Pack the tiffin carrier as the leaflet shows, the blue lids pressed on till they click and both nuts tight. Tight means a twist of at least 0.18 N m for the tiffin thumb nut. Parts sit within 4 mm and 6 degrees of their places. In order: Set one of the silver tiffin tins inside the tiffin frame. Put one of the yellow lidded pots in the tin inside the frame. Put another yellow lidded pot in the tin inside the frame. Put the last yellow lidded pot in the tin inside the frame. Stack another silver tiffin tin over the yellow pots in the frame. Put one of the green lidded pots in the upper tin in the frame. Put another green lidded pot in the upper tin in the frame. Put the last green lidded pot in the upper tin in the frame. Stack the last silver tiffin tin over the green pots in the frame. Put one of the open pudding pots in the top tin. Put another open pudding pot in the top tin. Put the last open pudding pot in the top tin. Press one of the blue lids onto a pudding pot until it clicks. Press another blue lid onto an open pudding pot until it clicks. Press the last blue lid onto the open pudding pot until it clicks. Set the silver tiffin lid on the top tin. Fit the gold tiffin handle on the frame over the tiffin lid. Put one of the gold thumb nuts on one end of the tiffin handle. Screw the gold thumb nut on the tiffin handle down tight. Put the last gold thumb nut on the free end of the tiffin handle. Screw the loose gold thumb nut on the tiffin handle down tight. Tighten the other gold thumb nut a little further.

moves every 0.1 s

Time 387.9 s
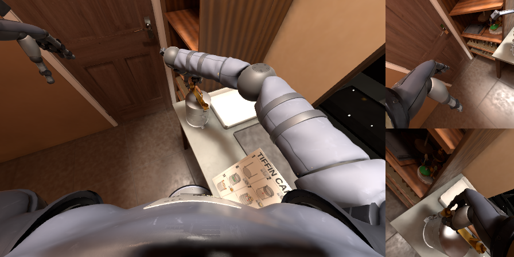C560 R497619388500600500575500566016t517525625i515567625m506545569r490542562l478541555e540558320 L398560340500600500501500400096t515512623i521394624m504394625r487393622l472396602e362554257

Rt490500500i508501500
Rt485504500i514496500
Rt485508500i514493500
Rt492509500i508492500
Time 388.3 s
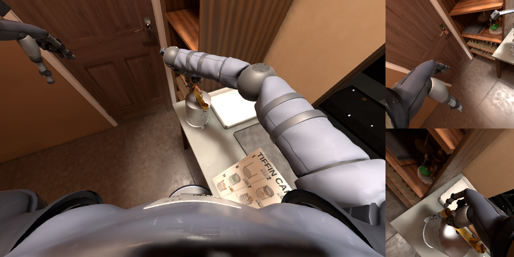C560 R497619388500600500575500566010t501529625i531563626m506545569r490542562l478541555e540558320 L398560340500600500501500400096t515512623i521394624m504394625r487393622l472396602e362554257

Rt501511499i499490498
Rt509513499i494487497
Rt510512498i493487496
Rt511507499i494490497
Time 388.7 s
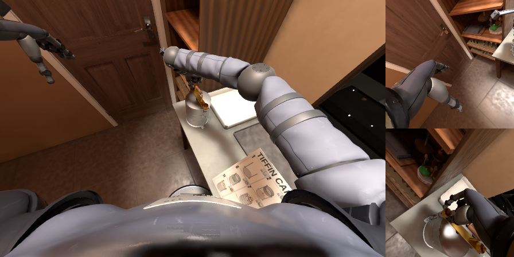C560 R497618388500600500575500566001t503536625i530558626m506545569r490542562l478541555e540558319 L398560340500600500501500400096t515512623i521394624m504394625r487393622l472396602e362554257

Ri493491497
Rt511506498i493491496
Rt511508498i493490496
Rt512509497i493490496
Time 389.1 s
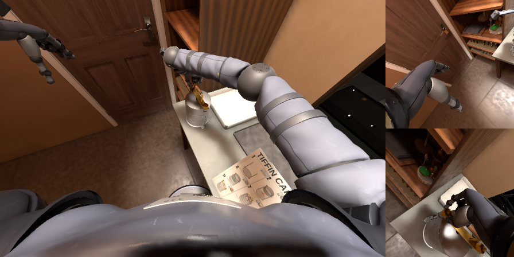C560 R497619388500600500575500566007t507531625i524561626m506545569r490542562l478541555e540558319 L398560340500600500501500400096t515512623i521394624m504394625r487393622l472396602e362554257

Rt512510496i493489495
Rt511512496i494489496
Rt510513496
hold
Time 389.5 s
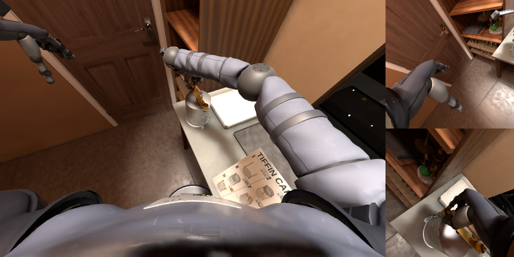C560 R497619388500600500575500566011t516528625i516563626m506545569r490542562l478541555e540558320 L397560340500600500501500400096t515512623i521394624m504394625r487393622l472396602e362554257

Rt503498500i499503500
Rt502496500i499505500
Rt499496500i500505500
Rt493498500i506502500
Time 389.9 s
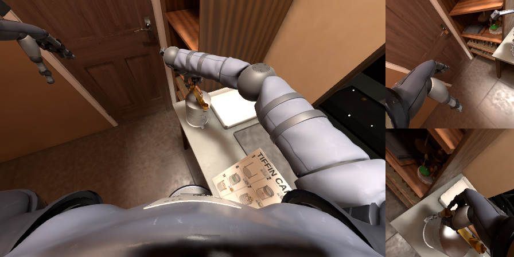C560 R497619388500600500575500566017t517525625i516568626m506545569r490542562l478541555e540558319 L398560340500600500501500400096t515512623i521394624m504394625r487393622l472396602e362554257

Rt486502500i512498500
Rt484506500i515494500
Rt489508499i511492499
Rt498510499i503491499
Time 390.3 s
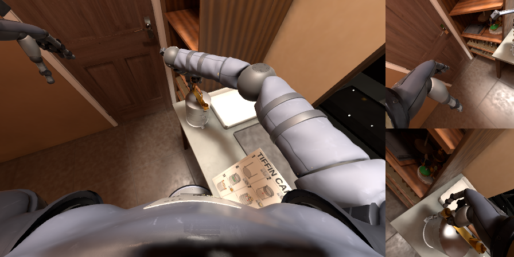C560 R497618388500600500575500566008t500530625i532561625m506545569r490542562l478541555e540558320 L398560340500600500501500400096t515512623i521394624m504394625r487393622l472396602e362554257

Rt506512499i495488498
Rt510513499i492487497
Rt510507500i493490497
Rt510507499
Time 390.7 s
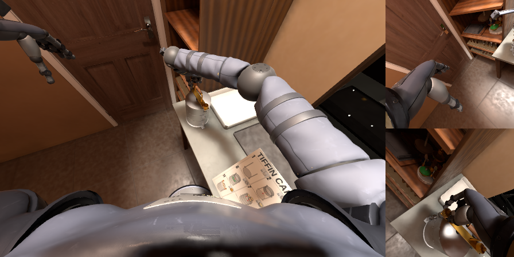C560 R497618388500600500575500566003t503534625i528559626m506545569r490542562l478541555e540558319 L398560340500600500501500400096t515512623i521394624m504394625r487393622l472396602e362554257

Rt511507498i494491496
Rt511508498i493491496
Rt512509497i493490495
Rt512510497i493490496
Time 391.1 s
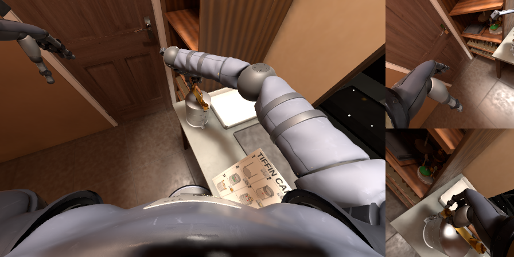C560 R497618388500600500575500566008t508530625i523562626m506545569r490542562l478541555e540558319 L398560340500600500501500400096t515512623i521394624m504394625r487393622l472396602e362554257

Rt512511496i495489496
Rt511513496i496488496
hold
R500500500t505500500i497502500
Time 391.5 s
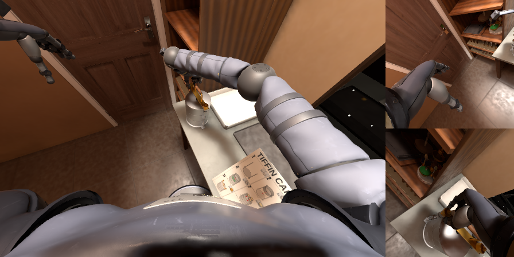C560 R497619388500600500575500566011t514528625i517563626m506545569r490542562l478541555e540558319 L397560340500600500501500400096t515512623i521394624m504394625r487393622l472396602e362554257

Rt504497500i498505500
Rt503496500i498505500
Rt497497500i503503500
Rt489500500i510500500
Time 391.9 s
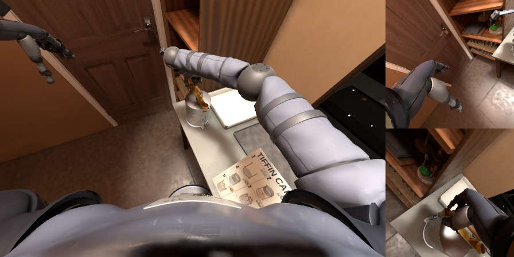C560 R497619388500600500575500566017t515524625i517568626m506545569r490542562l478541555e540558319 L398560340500600500501500400096t515512623i521394624m504394625r487393622l472396602e362554257

Rt484505500i515495500
Rt486508499i514493499
Rt494509499i506492499
Rt503511499i498490498
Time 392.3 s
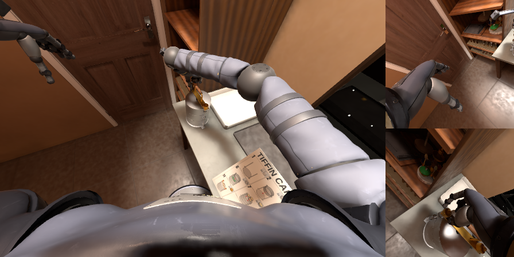C560 R497619388500600500575500566005t500532624i531560625m506545569r490542562l478541555e540558319 L398560340500600500501500400096t515512623i521394624m504394625r487393622l472396602e362554257

Rt509513499i493487497
Rt511508500
Ri494490497
Rt511507499i494491497
Rt511507498i493491496
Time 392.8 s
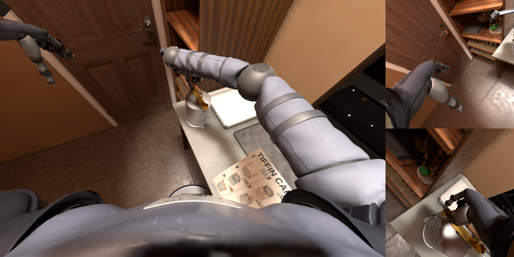C560 R497619388500600500575500566003t504534625i528559626m506545569r490542562l478541555e540558320 L397560340500600500501500400096t515512623i521394624m504394625r487393622l472396602e362554257

Rt512508497i492491496
Rt513508497i492490496
Rt514509497
Rt514510497i495489496
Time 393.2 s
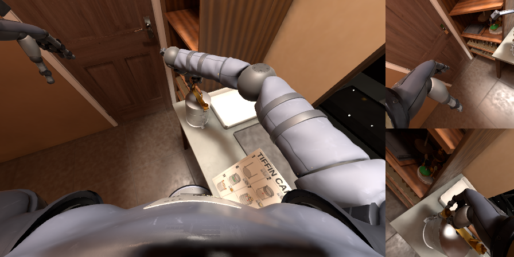C560 R497619388500600500575500566007t506531624i520561626m506545569r490542562l478541555e540558319 L397560340500600500501500400096t515512623i521394624m504394625r487393622l472396602e362554257

Rt514511497
Rt509511497i498489496
Rt509506499i499495498
Rt508497500i499503500
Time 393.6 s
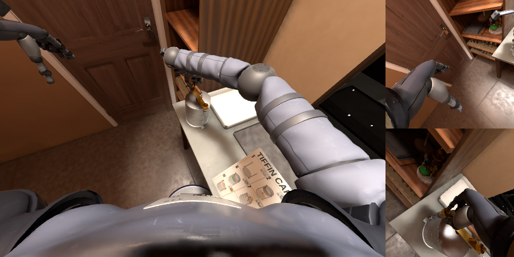C559 R497619388500600500575500566008t510530624i516562625m506545569r490542562l478541555e540558320 L397560340500600500501500400096t515512623i521394624m504394625r487393622l472396602e362554257

Rt508494500i499507500
hold
Rt502497500
hold
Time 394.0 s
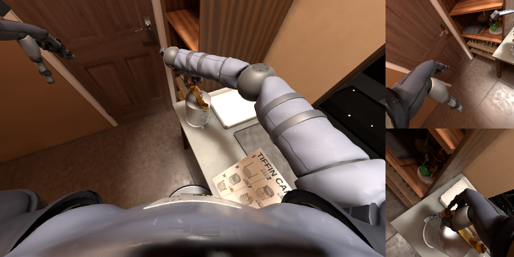C560 R497619388500600500575500566017t518524624i515568625m506545569r490542562l478541555e540558319 L398560340500600500501500400096t515512623i521394624m504394625r487393622l472396602e362554257

Ri501500500
Ri500500501
Rt499501500i500501500m500500502r500499502l500500501
Rt498501500r500498504l501498503
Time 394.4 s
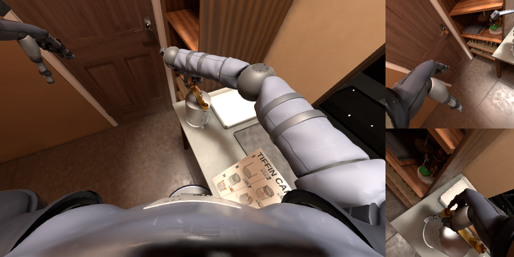C560 R497619388500600500575500566018t517524624i515569626m506544570r490542562l478541556e540558319 L398560340500600500501500400096t515512623i521394624m504394625r487393622l472396602e362554257

Rm500500502
R501493500500499500500m500500502l501499503
R501483500500498500500m500500502
R500482500500493500500l500500501
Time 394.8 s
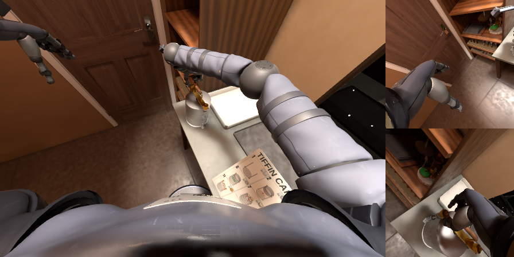C560 R497614388500600500573500568018t515524624i515570625m506544573r490540566l479539559e541557320 L398560340500600500501500400096t515512623i521394624m504394625r487393622l472396602e362554257

R499488499500487500500m500500502
R500493499500483500500
R500494500500481500500m500499501
R500494500500482500500
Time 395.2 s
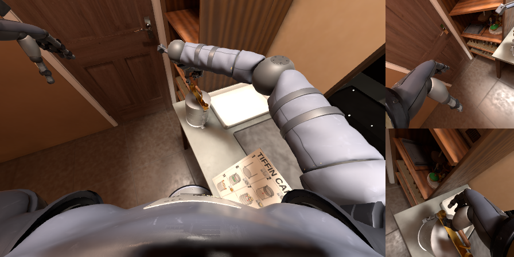C560 R497611388500600500554499584017t515524624i515570625m506544574r490540566l479539560e549554321 L398560340500600500501500400096t515512623i521394624m504394625r487393622l472396602e362554257

R500494500499483500500
R499496500499486501500e513495501
R499497500500490501500e511494500
R500498500500494500500
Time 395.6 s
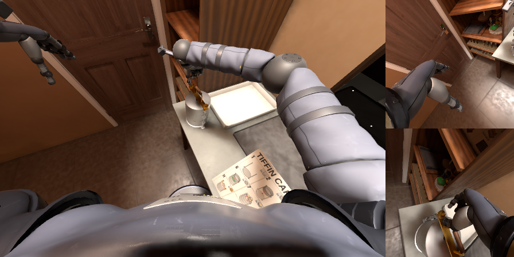C560 R497610388500600500538500593017t515524624i515570625m506543574r490540566l479539560e556553321 L398561340500600500501500400096t515512623i521394624m504394625r487393622l472396602e362554257

R501499500500498500500
hold
R500500500
hold
Rt500498501i500503501m500500502
Rt500489502i500510502m499499513
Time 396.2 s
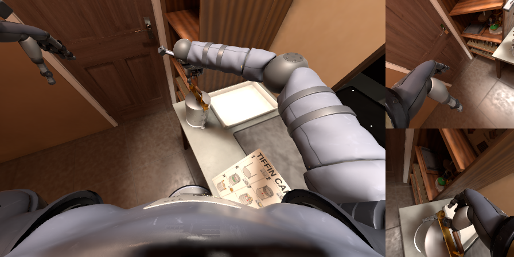C560 R497610388500600500537500593018t515524624i515570625m506543575r490540566l479539560e556553321 L397561340500600500501500400096t515512623i521394624m504394625r487393622l472396602e362554257

Rt500479502i502523502m498515536
Rt500473500i504527500m497547547
Rt500474497i505520498m499555536
Rt500482496i506514496m502548515
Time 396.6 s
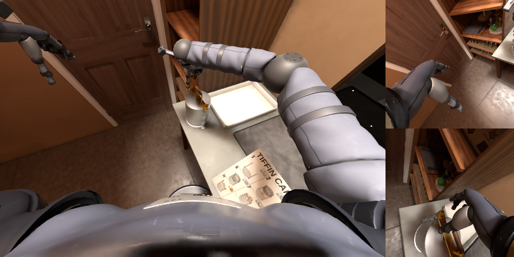C560 R497610388500600500537500593067t515501626i518596627m504569619r490540566l479539560e556553321 L398561340500600500501500400096t515512623i521394624m504394625r487393622l472396602e362554257

Ri505509497m503522502
Rt500496499m502511500
hold
hold
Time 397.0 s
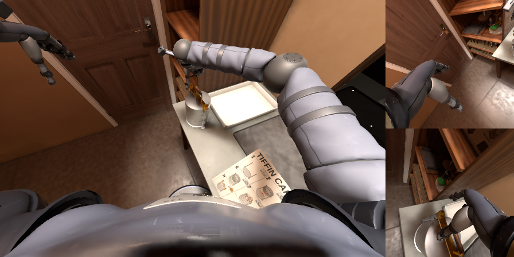C560 R497610388500600500537500593096t515487623i523602626m506604626r490540566l479539560e556553321 L398561340500600500501500400096t515512623i521394624m504394625r487393622l472396602e362554257

R500504500500503500500t500502501i500501500m500499500
R499509500500506500500t500510502i500492500m500490500
R499512500500507500500t500512502i500490500m500489500
R499514500500506500500t500514501i500491500m500489500
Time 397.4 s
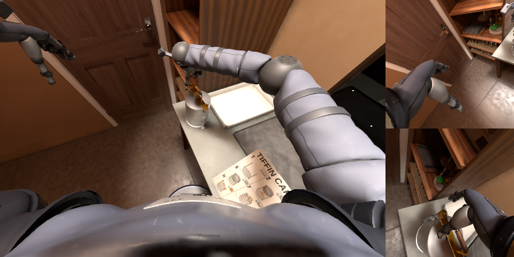C560 R497613388500600500543500590087t515494624i523594626m506598626r490540566l479539560e554555321 L398561340500600500501500400096t515512623i521394624m504394625r487393622l472396602e362554257

R499515500500504500500i500491499m500489499
R500514500i500490500m500489500
R500509500t500503499i500490500m500488500
Rt500508499i501489500m500488500
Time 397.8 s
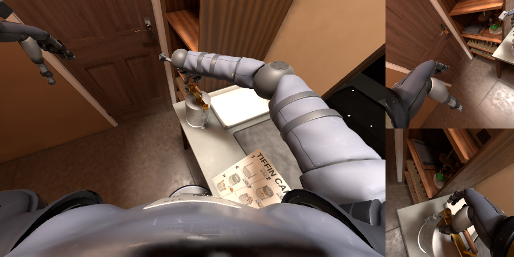C560 R496619388500600500546500589065t515504625i523583626m506584625r490540566l479539560e552558321 L398561340500600500501500400096t515512623i521394624m504394625r487393622l472396602e362554257

Rt500510500i500489500m500488500
R500499499t500509500i500488500m500488500
Rt500511500i500487500m500488500
Rt500510500i500487500m500488500
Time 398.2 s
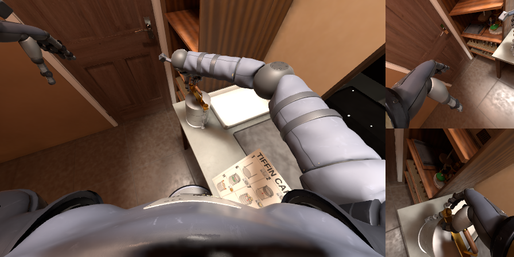C560 R496619388500600500546500589039t515515625i524569626m506569626r490540566l479539560e552558321 L398561340500600500501500400096t515512623i521394624m504394625r487393622l472396602e362554257

Rt500511500i500493500m500494500
Rt500511500i500498500m500499500
Rt500512500i500500499
Rt500501499i499494499m500496499
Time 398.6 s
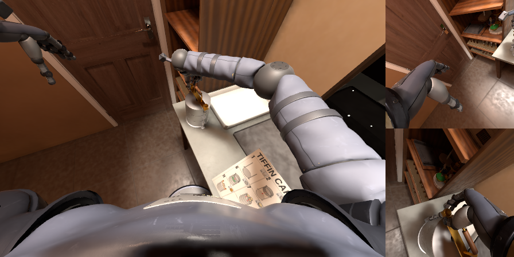C560 R496619388500600500546500589022t515528625i524564626m506565626r490540566l479539560e552558321 L397561340500600500501500400096t515512623i521394624m504394625r487393622l472396602e362554256

Rt501503498i499491498m500493498r500500498l500500498
Rt501507497i498488497m500490497r500500497l501500497
Rt501509497i499490497m499493497
Rt501510497i499492497r500500497l501501497
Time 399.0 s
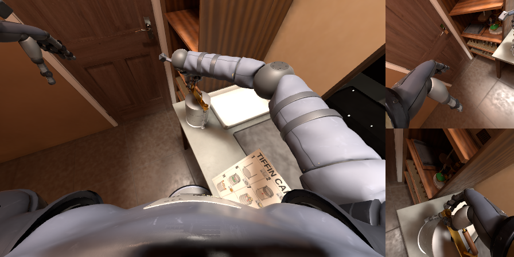C560 R496619388500600500546500589019t515527624i524561626m506561625r490540563l479539557e552558320 L397561340500600500501500400096t515512623i521394624m504394625r487393622l472396602e362554256

Rm500496498r500500497
Rl500500498
Rr500500497l500500498
hold
Rt500509498r500501497l500501498
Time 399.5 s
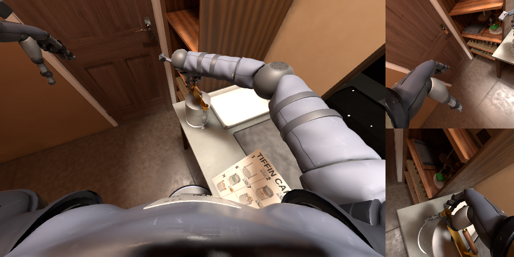C560 R496619388500600500546500589019t516528624i525561626m507561625r491540559l479540553e552558321 L397561340500600500501500400096t515512623i521394624m504394625r487393622l472396602e362554256

hold
hold
Rr499501499l500501499
hold
hold
Rr500501499l500501499
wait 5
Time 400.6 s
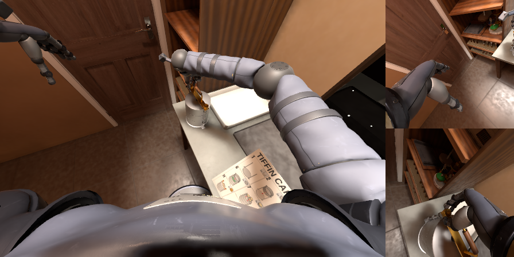C560 R496619388500600500546500589019t515527624i525561625m507561625r490542556l478542551e552558321 L398561340500600500501500400096t515512623i521394624m504394625r487393622l472396602e362554256

hold
Rt501518495i497488497m499492497l500499501
R501499500500501500500t503529489i496483494m499487494
R501499500500504500500t503530488i496482493
R501500499500506500500t503532487i497480492m499485493r500501500l501500499
R501500499500507500500
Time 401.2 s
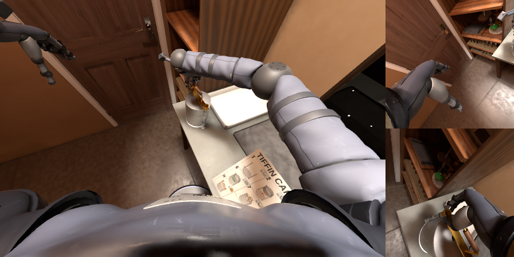C560 R496619388500600500549500587018t515528624i523561626m506561625r490542556l478541552e550558321 L398561340500600500501500400096t515512623i521394624m504394625r487393622l472396602e362554256

R501499499500508500500m499484493
R501499499500508500500t504529489i495482493m500486494
R500500500500508500500t504528490i495483494
R501500500500508500500t504526491i496484494m500488495e491505499
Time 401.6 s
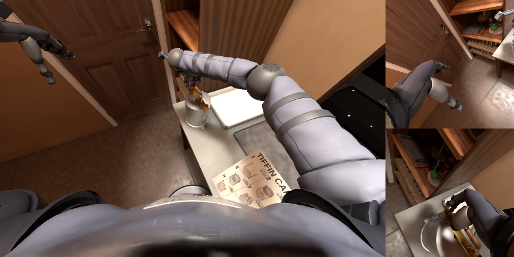C560 R496619388500600500560500580017t513528624i524559626m506560625r490543556l478542551e546559320 L398561340500600500501500400096t515512623i521394624m504394625r487393622l472396602e362554256

R501500499500508500500t505524492i497485494m500489495
R501500499499508500500t505522493i497486495
R500500499499508500500t506519494i496488495m500490496
R500500499500508500500t506518495i497489496m499491497
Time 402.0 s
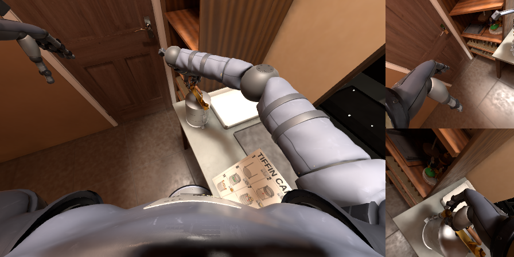C560 R496618388500600499569500572017t512528624i525559626m507560625r490543556l478542551e542559319 L398560340500600500501500400096t515512623i521394624m504394625r487393622l472396602e362554257

R500500499500508500500t507518495
R500500498500508500500t508519494m499490496
R500500498500508500500t509520494
R500500499500505500500
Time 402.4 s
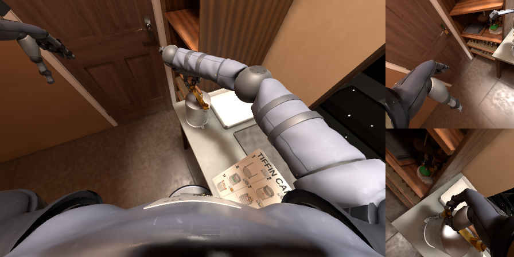C560 R496618388500600500577500564017t511528624i524559626m506561626r490543556l478542551e538560319 L398560340500600500501500400096t515512623i521394624m504394625r487393622l472396602e362554257

hold
hold
Rt510520494i497488496m499489495
R500500499
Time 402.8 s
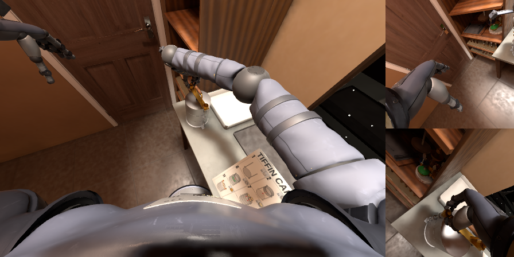C560 R496618388500600500578500563017t512528624i525559626m506561626r490543556l478542551e537560319 L398560340500600500501500400096t515512623i521394624m504394625r487393622l472396602e362554257

hold
hold
R500500499500497500500t508515496i498491496m500492496
R500500499500494500500t503505499i499497499m500497499
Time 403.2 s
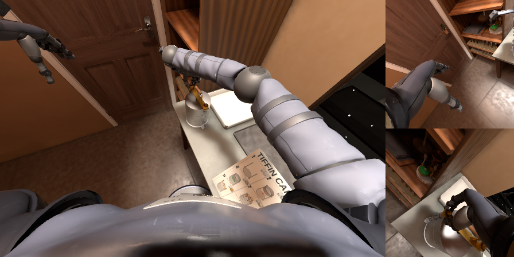C560 R496618388500600500575500566017t512528624i525559626m506561625r490543556l478542551e538560319 L398560340500600500501500400096t515512623i521394624m504394625r487393622l472396602e362554257

R500500500500495500500t500499500i500501500m500501500
Rt500498500i500502500m500502500
Rt500497500i500503500m500503500
Rt500496500i500504500m500504500
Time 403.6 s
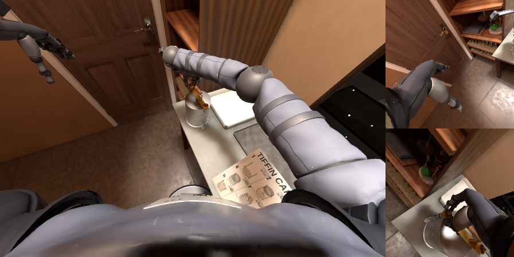C560 R496618388500600500573500568023t512525624i525562626m506563625r490543556l478542551e540560319 L397560340500600500501500400096t515512623i521394624m504394625r487393622l472396602e362554257

Rt501493500i499512499m500510500r500498503l500500503
Rt502496501i499510500m500508500r500499503l500499503
Rt503500501i499507500m500505500r500498507l501498506
Ri500501500r500500504l500499504
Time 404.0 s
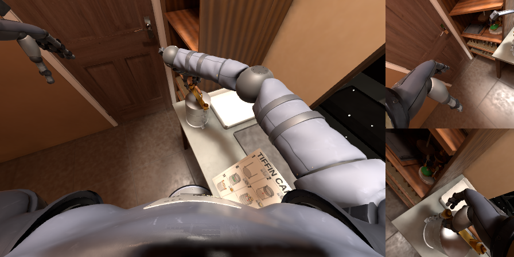C560 R496618388500600500573500568036t514521625i524572626m506572626r490541561l479540555e540560319 L397560340500600500501500400096t515512623i521394624m504394625r487393622l472396602e362554257

Rr500500504l500500503
Rr500500502l500500502
R500500499500499500500r500500502
R500499499500496500500
R500499499500492500500r500499501l500500501
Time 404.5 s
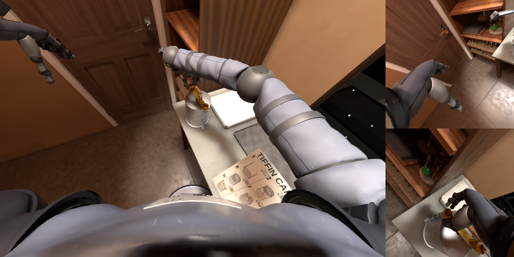C560 R496618388500600500573500569035t515522625i524571625m506572626r490541564l479540558e541560319 L398560340500600500501500400096t515512623i521394624m504394625r487393622l472396602e362554257

R500499499500488500500r500499501
R500500499500485500500
R500500499500487500500r500500501
R500500499500491500500l501499501
